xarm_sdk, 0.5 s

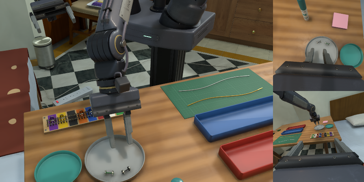R 447 -150 190, 47 83 -28, 84 -52 -13, 110. L 673 278 65, 30 36 -89, 76 -65 -1, 30. Camera 1018 539 523, -68 -43 -59, -54 84 0
right.set_servo_cartesian([446.6, -149.8, 190.1, -155.9, -71.8, 35.1])
right.set_gripper_position(850)
left.set_servo_cartesian([673.4, 277.5, 64.9, -179.6, -27.7, 49.0])
left.set_gripper_position(235)

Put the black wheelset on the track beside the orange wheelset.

right.set_servo_cartesian([446.7, -149.7, 190.1, -156.0, -71.9, 35.3])
left.set_servo_cartesian([700.7, 309.5, 48.7, -179.9, -28.4, 68.0])
